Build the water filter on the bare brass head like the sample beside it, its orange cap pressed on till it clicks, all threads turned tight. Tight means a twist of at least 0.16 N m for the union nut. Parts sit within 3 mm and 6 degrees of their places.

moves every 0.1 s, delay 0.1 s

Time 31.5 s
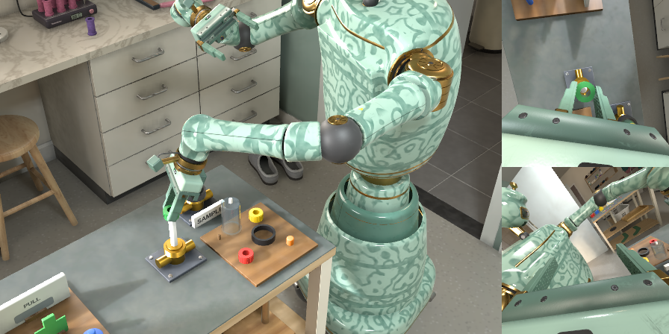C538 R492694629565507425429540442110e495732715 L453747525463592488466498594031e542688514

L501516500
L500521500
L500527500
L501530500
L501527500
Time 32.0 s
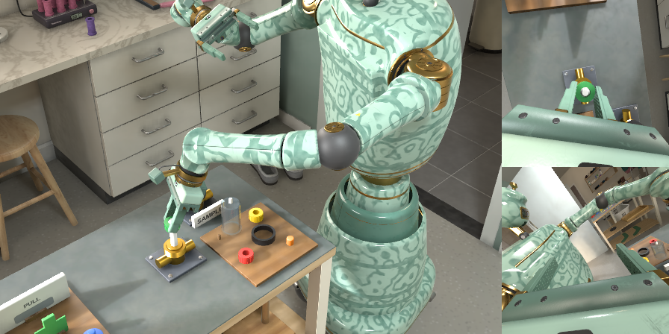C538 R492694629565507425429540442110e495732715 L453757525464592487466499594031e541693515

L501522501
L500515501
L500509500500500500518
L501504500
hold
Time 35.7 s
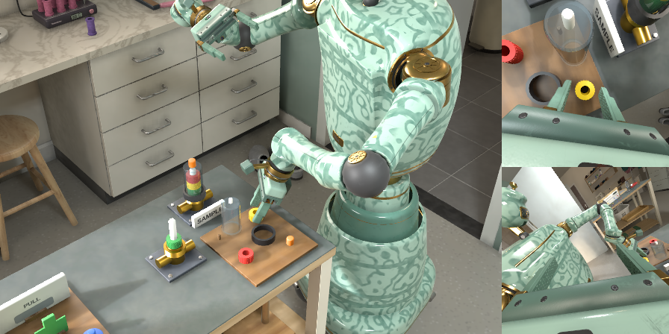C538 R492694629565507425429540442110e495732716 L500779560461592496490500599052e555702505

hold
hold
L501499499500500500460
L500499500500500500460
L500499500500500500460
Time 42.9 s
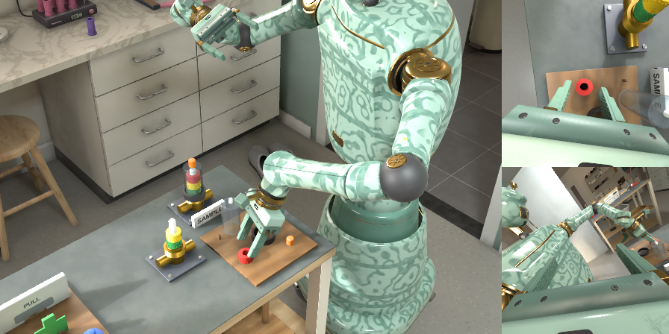C538 R492694629565507425429540442110e495732715 L495774524463591483458500591051e571698496

L498512500
L499506500
hold
L501499500
L501499500500500501460
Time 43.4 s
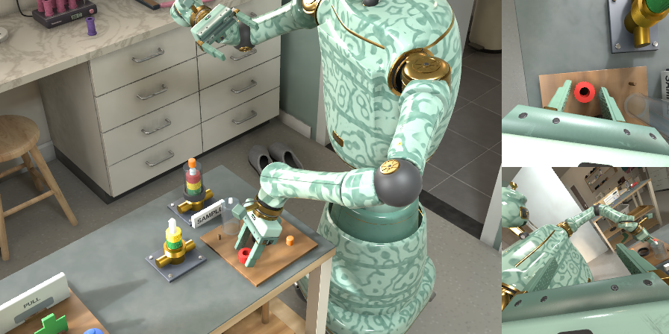C538 R492694629565507425429540442110e495732715 L494780524463591483458500591051e569702497

L501499500500500501460
L501500500500500500467
L500500500
hold
hold
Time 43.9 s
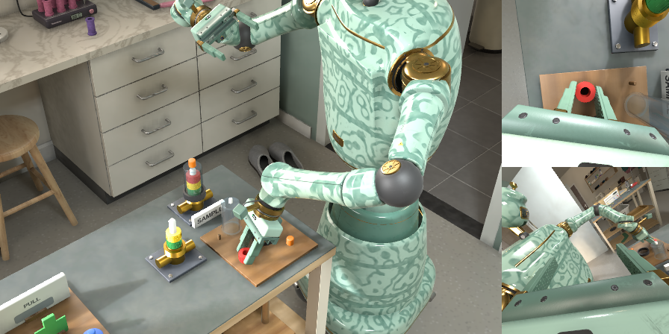C538 R492694629565507425429540442110e495732716 L494780524462591483458499591033e570702497

L500494500
L500487500
L497476500
L493467500
L484461501e491479501
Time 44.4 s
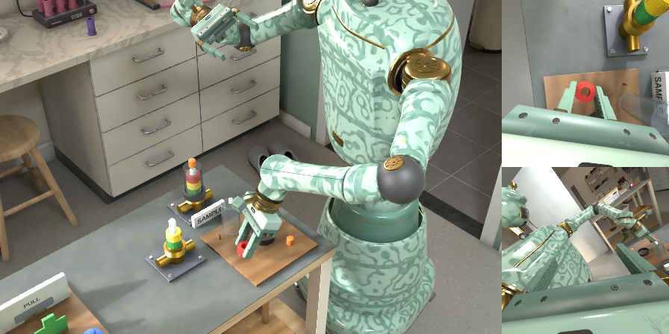C538 R492694629565507425429540442110e495732715 L493773524462591483458499591033e570699497

L476461501e483478505
L467466501
L460472501
L456477501
L456480501
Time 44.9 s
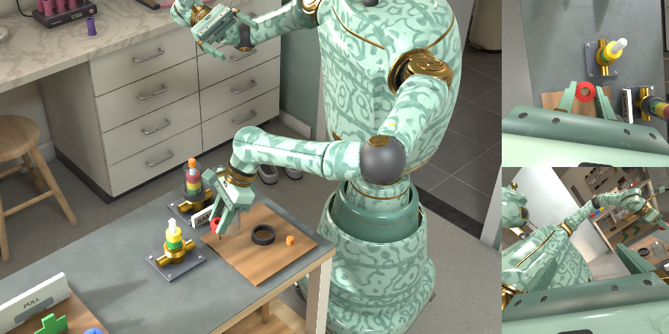C538 R492694629565507425429540442110e495732715 L476755524462591484458499591033e561690500

L457482501
L460483501
L467486501
L476491500
L486498499
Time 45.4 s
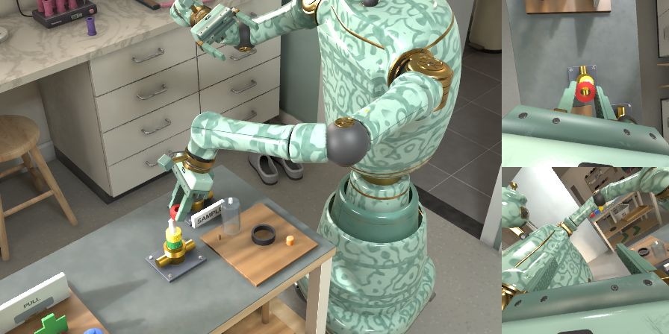C538 R492694629565507425429540442110e495732715 L455746525463591484458499591033e545687511

L493503500
hold
L500501500
hold
hold
L501503500
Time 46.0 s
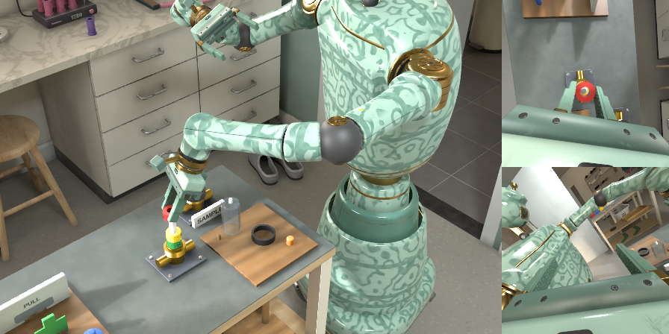C538 R492694629565507425429540442110e495732715 L452747525462591484458499591033e542688514

L501508500
L501513500
L501516500
L501516500499501500500
L501515500
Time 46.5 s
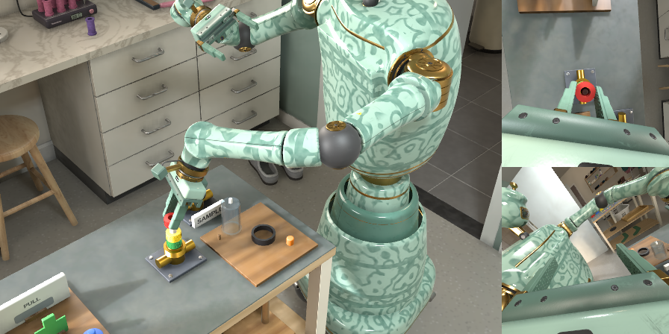C538 R492694629565507425429540442110e495732715 L453753524462591484458499591033e542691514

L501513501500500500500
L500509500500500500516
hold
hold
L501499501
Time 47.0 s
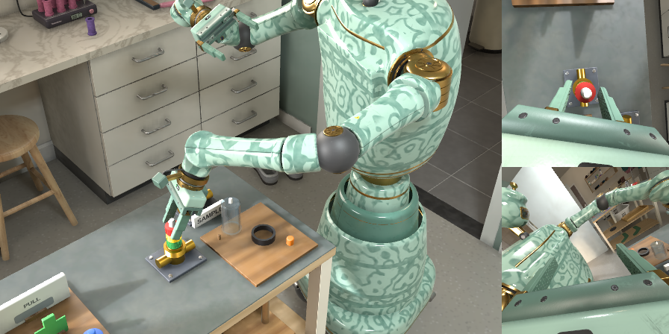C538 R492694629565507425429540442110e495732715 L453758524462591483459500591049e541694515

hold
hold
hold
L506497502
L514495506
L526491511
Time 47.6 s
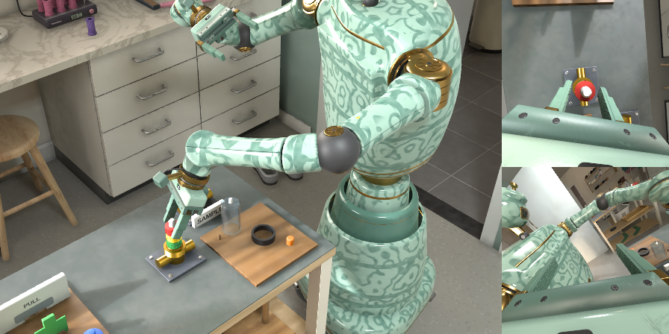C538 R492694629565507425429540442110e495732715 L454758525462591483459500591049e542694514

L536488518500502500500
L542487525500505500500
L544490530500508499514
L542492533500511499500
L539494533501512500500e515491491
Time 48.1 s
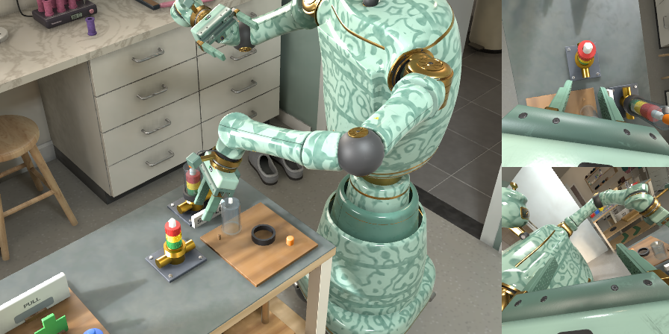C538 R492694629565507425429540442110e495732715 L472753536461591486465500594054e552689505

L534495529501510500500e511493494
L527498524500508499500
L516504515500505499500
L507508507
L503506502
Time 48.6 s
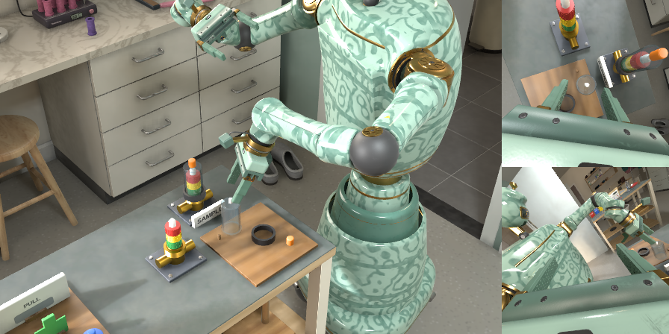C538 R492694629565507425429540442110e495732715 L488752550459591492481500598063e557687502

L501502501500501500500
hold
hold
L498505500
L496511499
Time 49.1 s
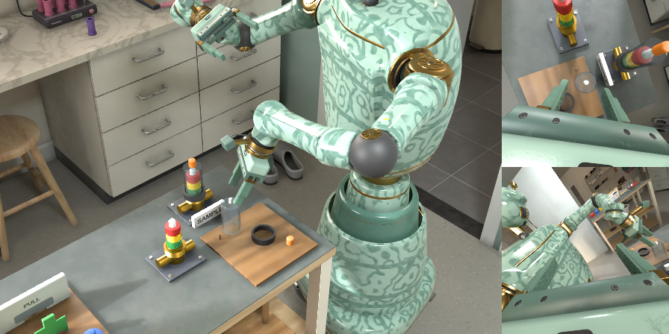C538 R492694629565507425429540442110e495732715 L488753550459591493482500598063e557688502

L494518499501500500500
L492524500
L493526500
L496524500
L498518500500500500500
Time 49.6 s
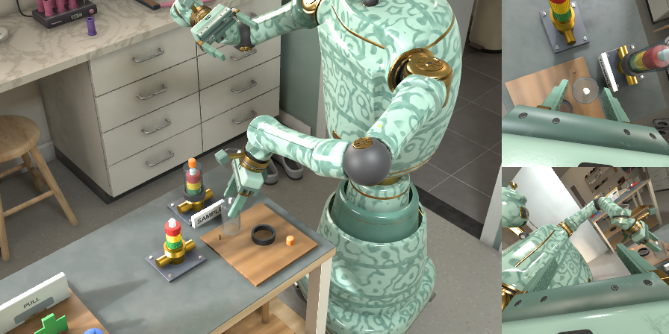C538 R492694629565507425429540442110e495732716 L485764550459591493482499598063e555694504

L499512500
L499506500
hold
hold
L501499500500500500460
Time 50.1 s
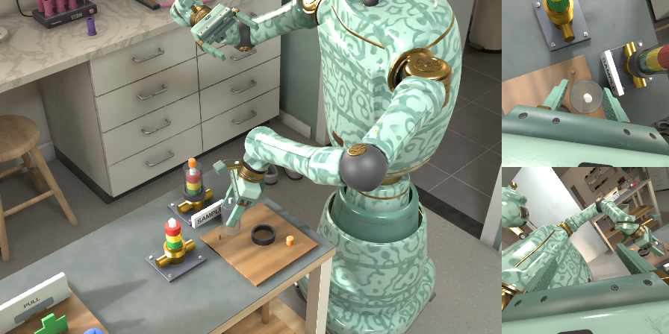C538 R492694629565507425429540442110e495732716 L484770550460591493482499598063e554698505

L501499500500500500460
L501499500500500500460
L500500500500500500490
L500500500500500500490
L501500500500500500490
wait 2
L500494500
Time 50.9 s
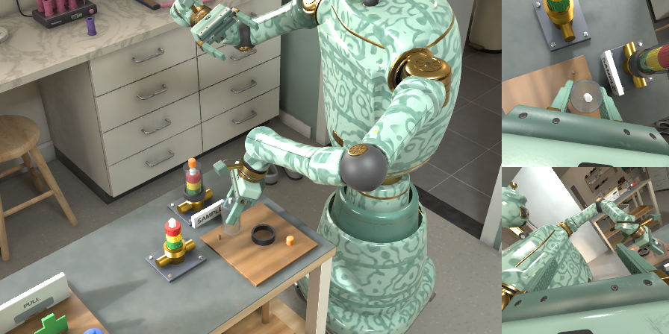C538 R492694629565507425429540442110e495732715 L484770550460591493482499598046e554698505

L500486500
L500473500500501500500e502483497
L499462499e502475497
L495456496500502500500
L488454491500504500500
